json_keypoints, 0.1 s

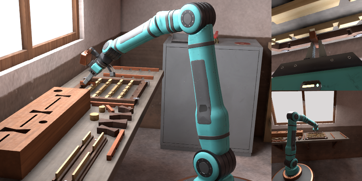R 659 -479 51, 63 -11 -77, 18 98 1, 13. Camera 369 1407 546, 2 -96 -28, -100 -2 1
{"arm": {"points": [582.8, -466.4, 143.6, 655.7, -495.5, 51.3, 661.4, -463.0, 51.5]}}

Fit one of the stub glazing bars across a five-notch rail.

{"arm": {"points": [580.9, -467.2, 136.2, 655.8, -489.5, 44.5, 659.1, -469.8, 44.7]}}
